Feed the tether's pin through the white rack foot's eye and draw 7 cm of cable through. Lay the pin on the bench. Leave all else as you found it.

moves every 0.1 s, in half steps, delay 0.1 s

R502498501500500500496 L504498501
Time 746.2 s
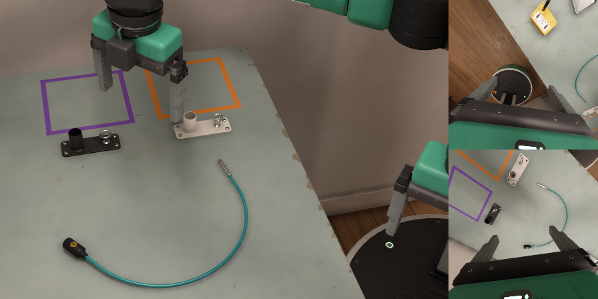C544 R476662435500600501586500450110e490646518 L567658370500600500413500549110e643642333

R506500500500498500500
R513506500500492500490 L502498501
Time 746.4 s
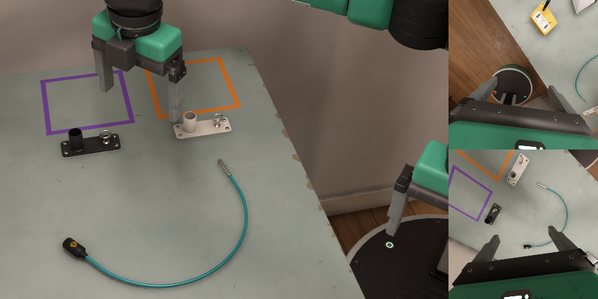C544 R476662435500600501586500450106e490646518 L567658370500600500413500549110e643642333

R521514501500482500500
R529524501500474500484
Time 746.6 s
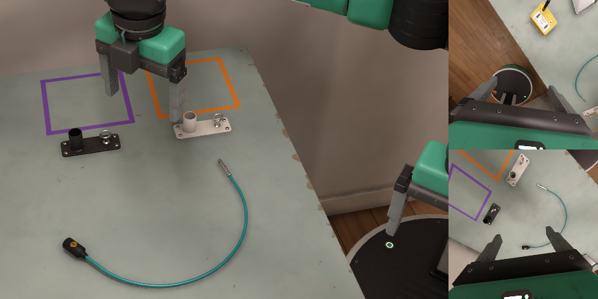C544 R478664435500600501589500454096e491646518 L567658370500600500413500549110e643642333

R539536503499464502500
R550546502499454502482
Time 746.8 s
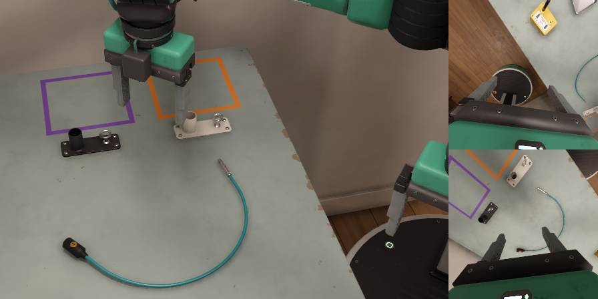C544 R482668435500600501595500468080e492646521 L567658370500600500413500549110e643641333

R557552500500448500500
R559554501501444498483
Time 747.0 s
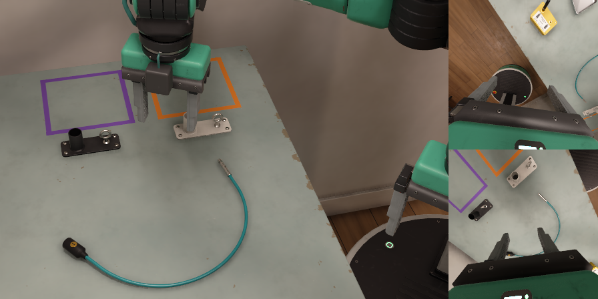C544 R488674435499600501599501488062e493646524 L567658370500600500413500549110e643641333

R557554500500444500500
R554554501498444499490
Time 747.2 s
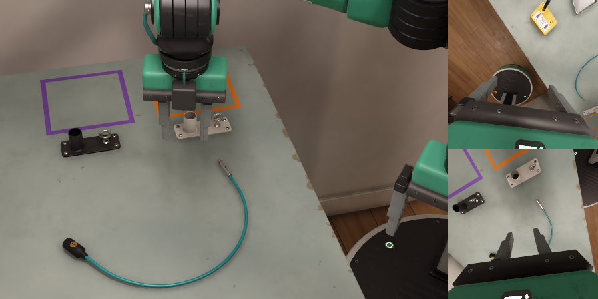C544 R494681435499600501600501510045e494647525 L567658370500600500413500549110e643641333

R551558500498450499500
R546560501500458500500
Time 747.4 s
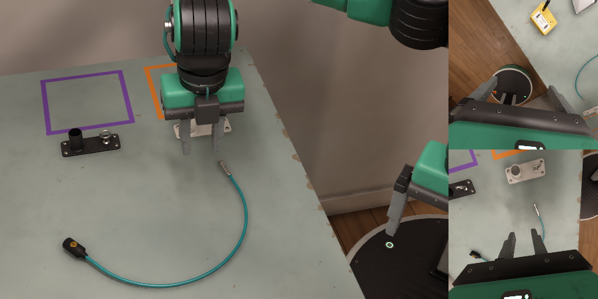C544 R499686435500600500597500526034e494647526 L567658370500600500413500549110e643641333

R538556500500470500500
R529552501500482500500
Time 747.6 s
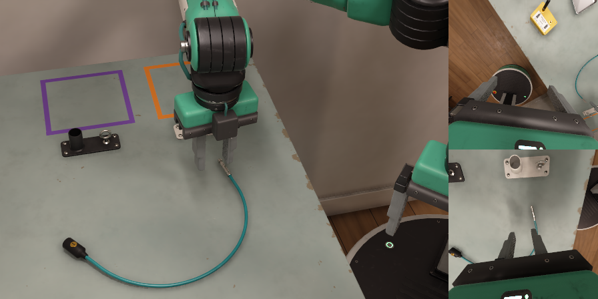C544 R504694435500600500591500541034e494647527 L567658370500600500413500549110e643641333

R521540501500490500500
R513526500
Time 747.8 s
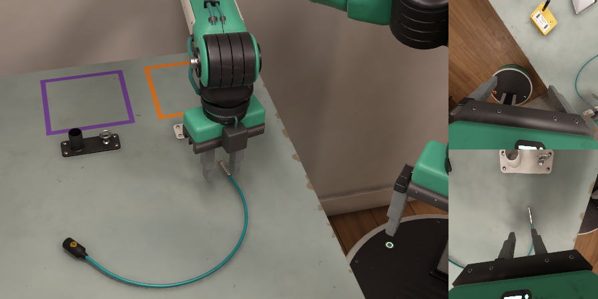C544 R506699435500600500589500545034e494647527 L567658370500600500413500549110e643641333

R506512500
R504504501500500500500
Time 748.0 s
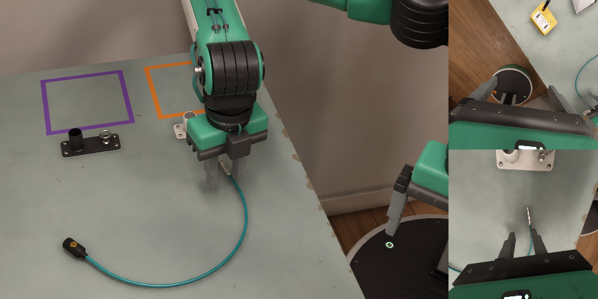C544 R507701435500600500589500546034e494648527 L567658370500600500413500549110e643641333

hold
hold
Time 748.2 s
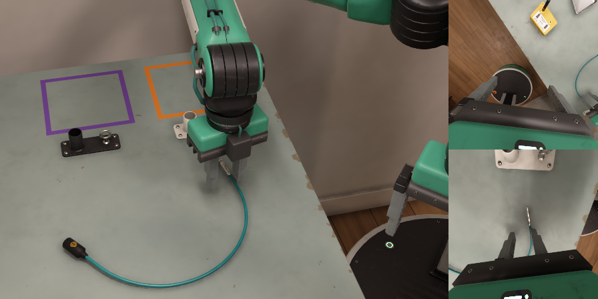C544 R507701435500600500589500546034e494648527 L567658370500600500413500549110e643641333

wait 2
R502496501
R504494501
hold
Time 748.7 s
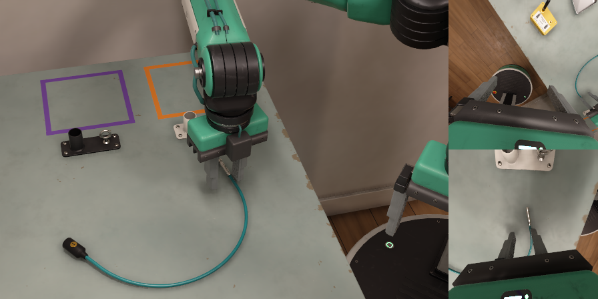C544 R507701435500600500589500546034e494648527 L567658370500600500413500549110e643642333

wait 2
R504500501
R508502501
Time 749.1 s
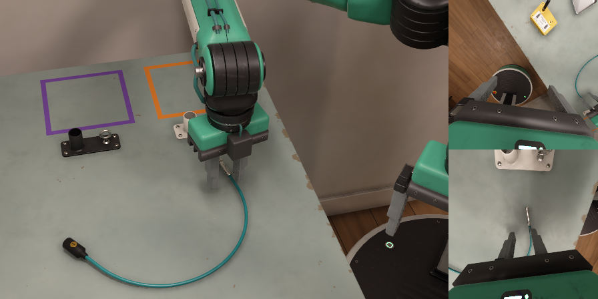C544 R507701435500600500589500546034e494647527 L567658370500600500413500549110e643641333

R511504499
R513504500500502500500
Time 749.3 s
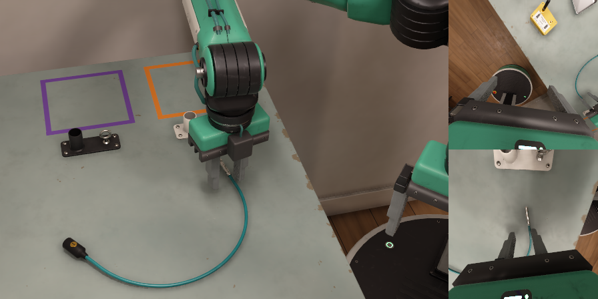C544 R508701435500600500589500546034e494648527 L567658370500600500413500549110e643641333

R512504502
R512504502
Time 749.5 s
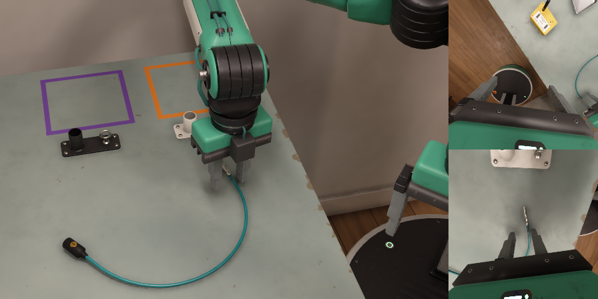C544 R509702435500600500589500545034e494648527 L567658370500600500413500549110e643641333

R512502502500502500500
R511504499
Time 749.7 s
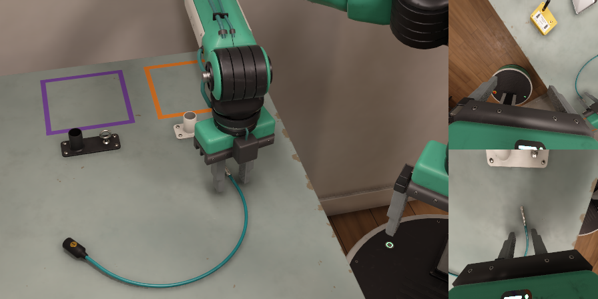C544 R510703436500600500589500545034e494648527 L567658370500600500413500549110e643641333

R506506500
R504508499
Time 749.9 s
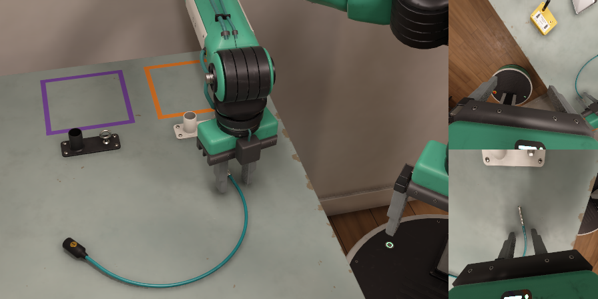C544 R511704436500600500590500544034e494648527 L567658370500600500413500549110e643641333

R504508499
R504510501
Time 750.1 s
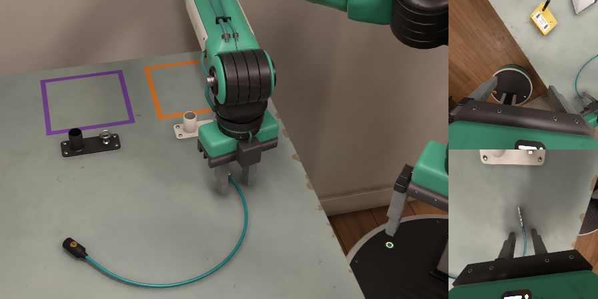C544 R511705435500600500590500544034e494648527 L567658370500600500413500549110e643641333

R502498501
hold
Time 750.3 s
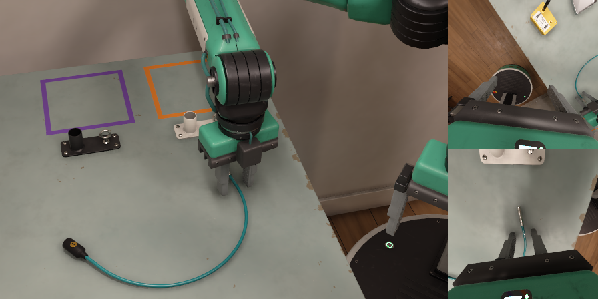C544 R511705436500600500590500544034e494648527 L567658370500600500413500549110e643642333

hold
R504498501
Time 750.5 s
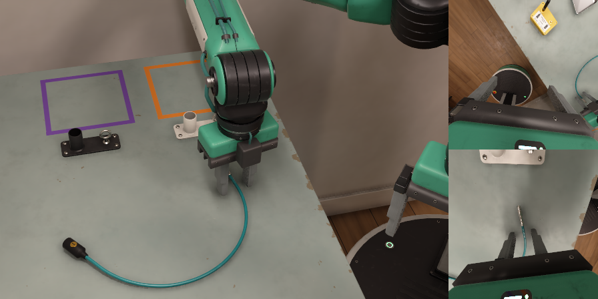C544 R511705435500600501590500544034e494648527 L567658370500600500413500549110e643642333

hold
hold
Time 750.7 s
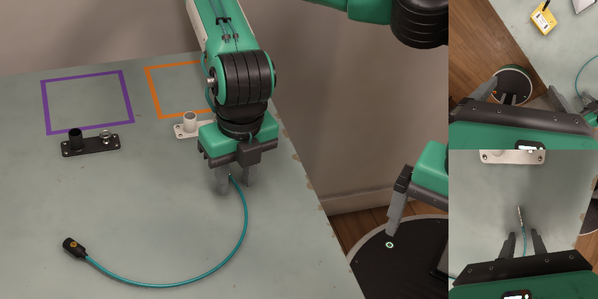C544 R511705435500600500590500544034e494648527 L567658370500600500413500549110e643642333

R504498501500500500466
hold
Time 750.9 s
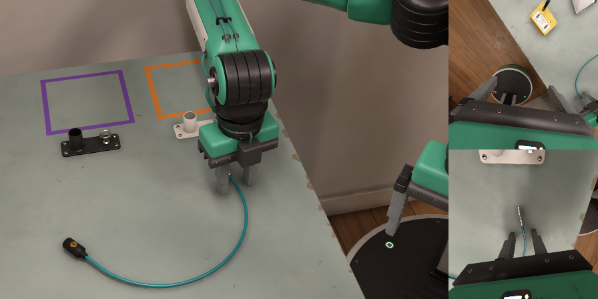C544 R511705435500600500590500544034e494648527 L567658370500600500413500549110e643641333

hold
hold
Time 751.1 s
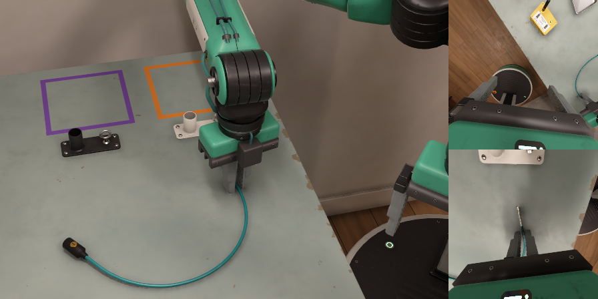C544 R511705436500600500590500544004e494648527 L567658370500600500413500549110e643641333

hold
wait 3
R502488501
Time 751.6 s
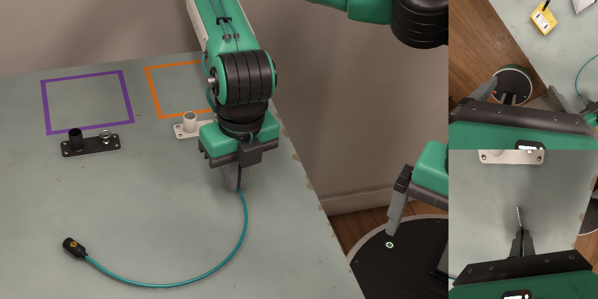C544 R511705436500600500590500544004e494648527 L567658370500600500413500549110e643641333

R501480504500502500500
R501474515500506500500
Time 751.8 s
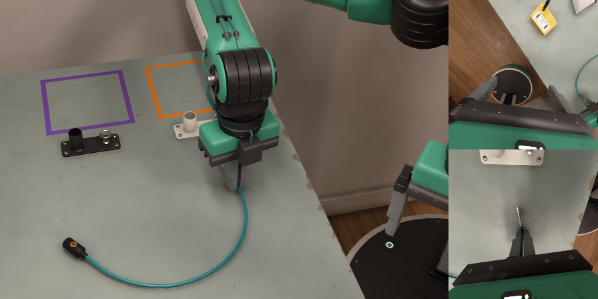C544 R511703436500600500590500544004e494648527 L567658370500600500413500549110e643642333

R501474528500512500500
R497482541499520502500
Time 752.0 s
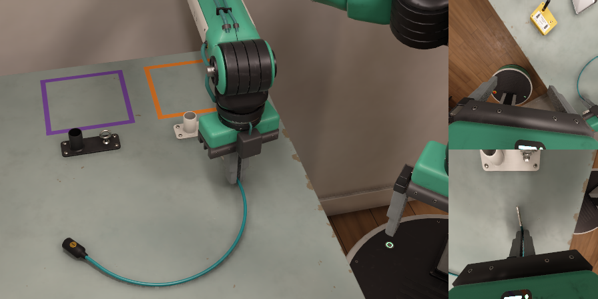C544 R511701438500600500591500541004e495647528 L567658370500600500413500549110e643642333

R494494549500524500500
R493500551500518500500
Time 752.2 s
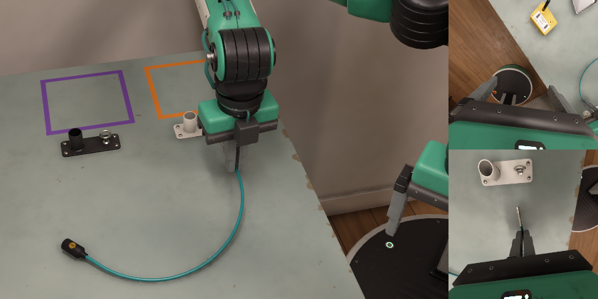C544 R510699443500600500594500533004e498645533 L567658370500600500413500549110e643641333

R493500546500510500500
R494500536
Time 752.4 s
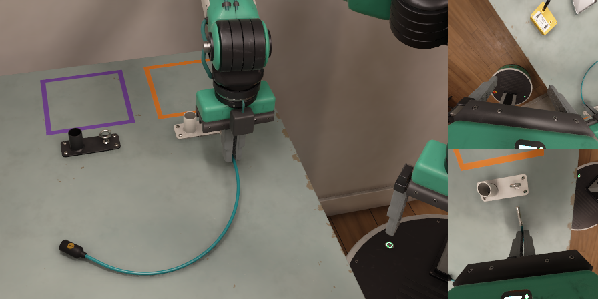C544 R509700448500600500596500528004e502642539 L567658370500600500413500549110e643642333

R496500524
R498500512
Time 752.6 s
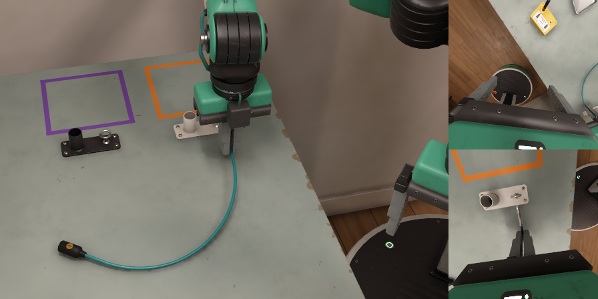C544 R508700452500600500596500527004e506639545 L567658370500600500413500549110e643642333

hold
hold
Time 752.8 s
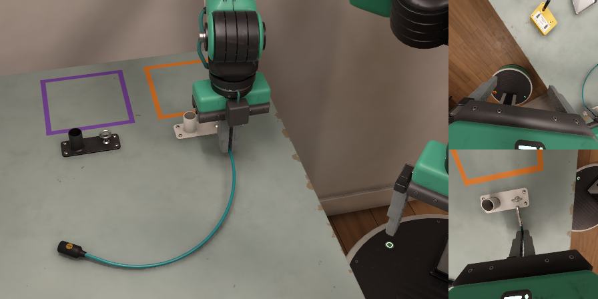C544 R508700453500600500596500527004e506639545 L567658370500600500413500549110e643642333

hold
hold
Re499488497
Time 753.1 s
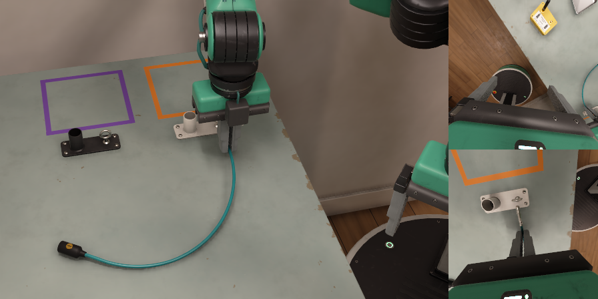C544 R508700453500600500596500527004e506639545 L567658370500600500413500549110e643642333

Re501472498
Re501472498
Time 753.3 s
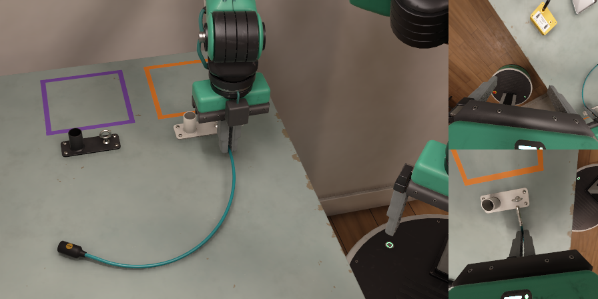C544 R508700453500600500596500527004e506637545 L567658370500600500413500549110e643641333

Re501474498
Re501468496
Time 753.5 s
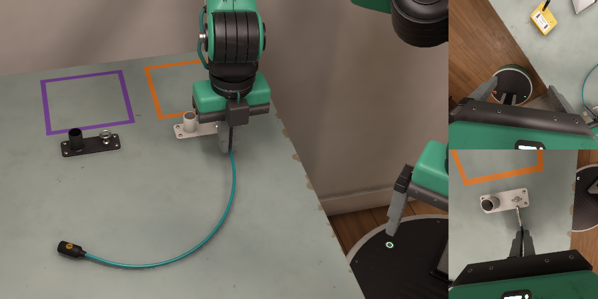C544 R508700452500600500596500527004e507634545 L567658370500600500413500549110e643642333

Re502462494
Re503460492
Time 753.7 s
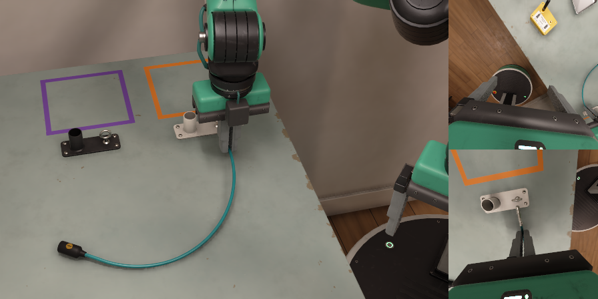C544 R508700453500600500596500527004e507630544 L567658370500600500413500549110e643642333

Re503460491
R504498501e506454489
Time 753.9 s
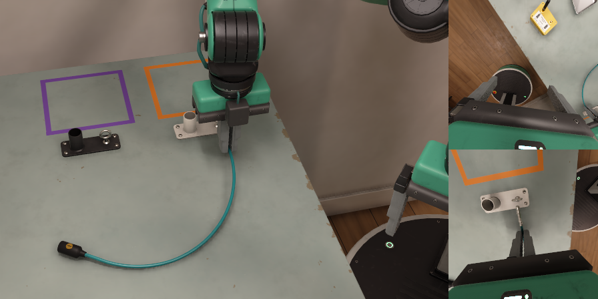C544 R508700452500600500596500527004e508624543 L567658370500600500413500549110e643642333

Re507448485
Re508446484
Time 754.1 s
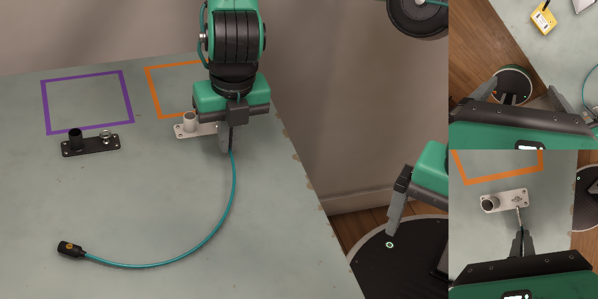C544 R508700453500600500596500527004e508621542 L567658370500600500413500549110e643642333

Re509442480
Re511438474
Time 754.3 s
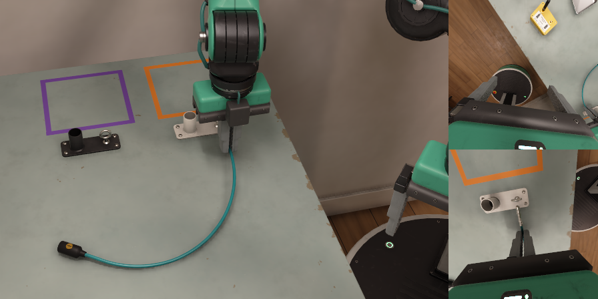C544 R508700453500600500596500527004e510611539 L567658370500600500413500549110e643642333

Re512436470
Re514434465
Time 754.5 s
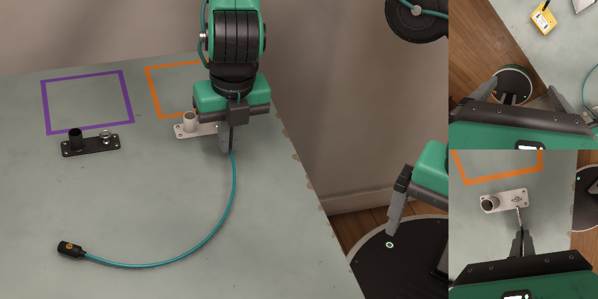C544 R508700453500600500596500527004e511607538 L567658370500600500413500549110e643642333

Re516432459
Re519432456
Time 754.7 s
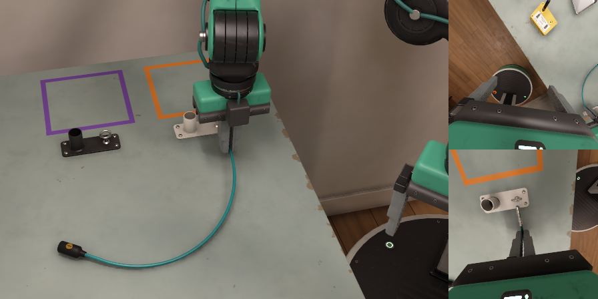C544 R508700453500600500596500527004e513596532 L567658370500600500413500549110e643641333

Re520434452
Re520438448
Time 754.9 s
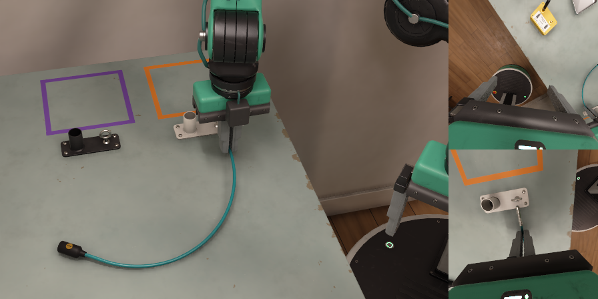C544 R508700453500600500596500527004e515592529 L567658370500600500413500549110e643642333

Re513458460
hold
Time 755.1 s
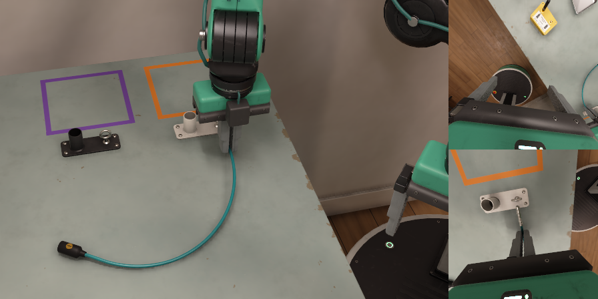C544 R508700452500600500596500527004e518583521 L567658370500600500413500549110e643641333

hold
hold
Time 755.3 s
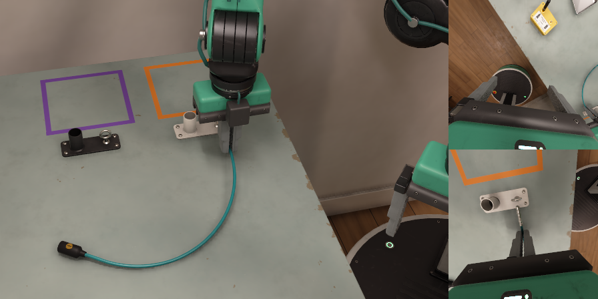C544 R508700453500600500596500527004e518582521 L567658370500600500413500549110e643641333

hold
R501498504
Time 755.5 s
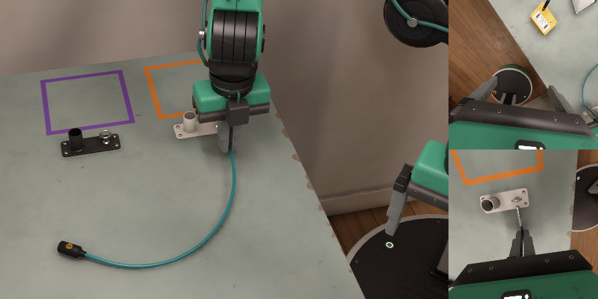C544 R508700453500600500596500527004e518582521 L567658370500600500413500549110e643641333

R501498511
R499498515
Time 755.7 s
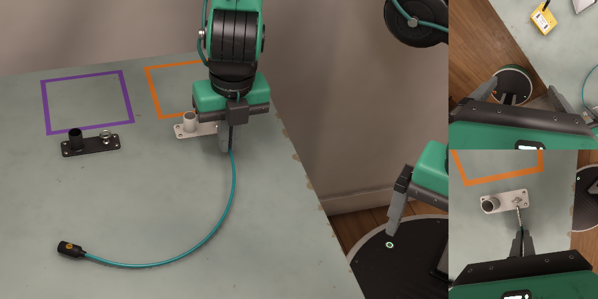C544 R508700454500600500596500527004e519582522 L567658370500600500413500549110e643641333

R499496516
R497498520
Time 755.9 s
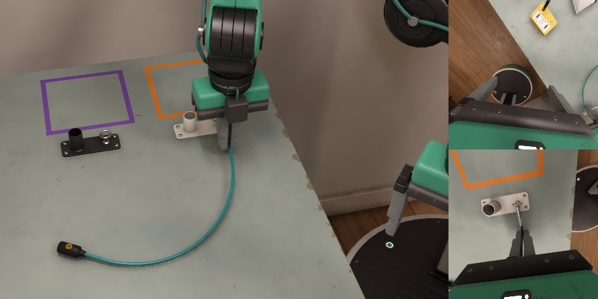C544 R508700455500600500596500527004e520582524 L567658370500600500413500549110e643641333

R497498522
R495498528
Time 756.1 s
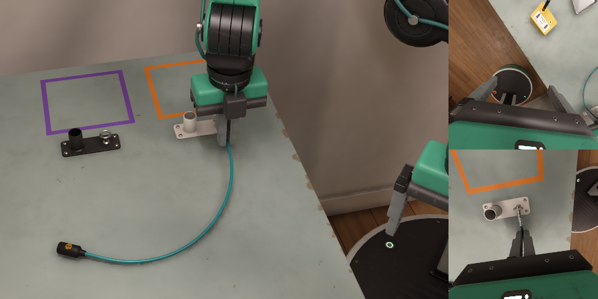C544 R507700458500600500596500527004e521582525 L567658370500600500413500549110e643641333

R493498533
R493498533
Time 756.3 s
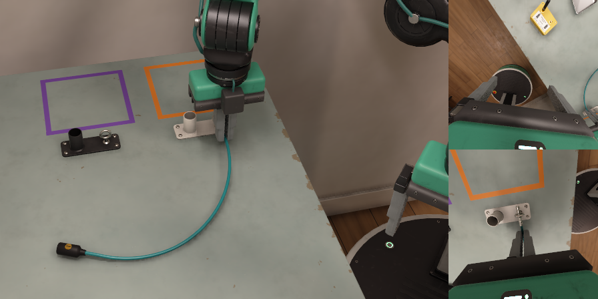C544 R506700461500600500596500527004e523582528 L567658370500600500413500549110e643641333

R494498530
R497500522
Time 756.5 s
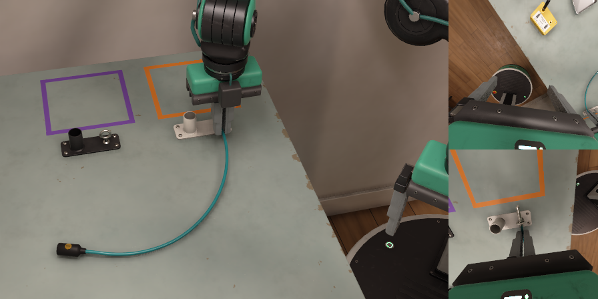C544 R505700464500600500596500527004e524581529 L567658370500600500413500549110e643641333

R499502515
hold
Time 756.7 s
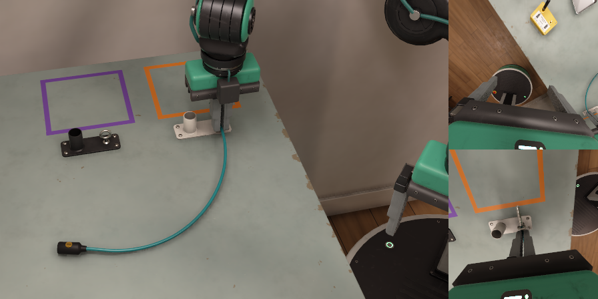C544 R505701466500600500596500527004e526581531 L567658370500600500413500549110e643642333

hold
R502498501
hold
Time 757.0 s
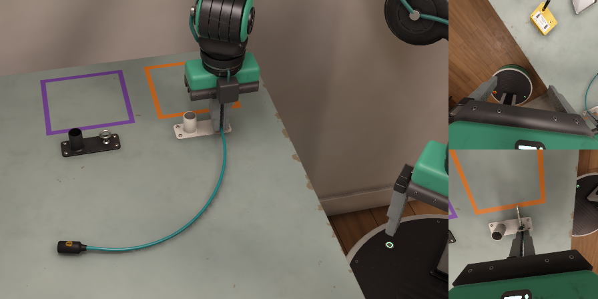C544 R505701466500600500596500527004e526581531 L567658370500600500413500549110e643642333

R502498501500500500530
hold
hold
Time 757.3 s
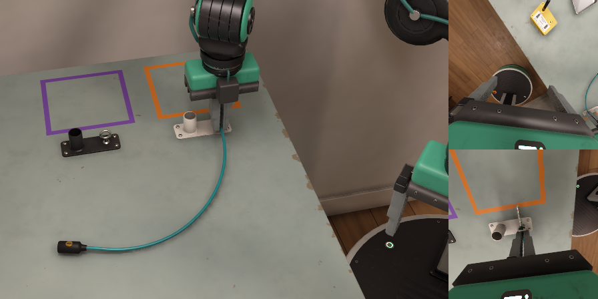C544 R504701466500600500596500527008e526581531 L567658370500600500413500549110e643641333

hold
hold
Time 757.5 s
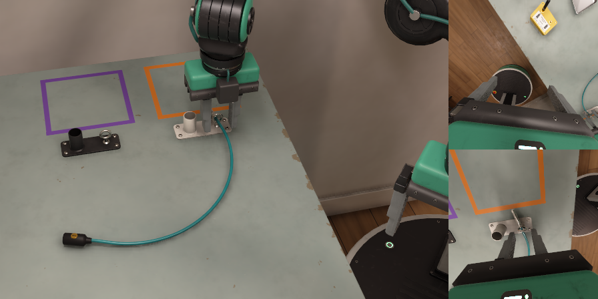C544 R504701466500600500596500527034e526581531 L567658370500600500413500549110e643641333

R501498509
R499498516
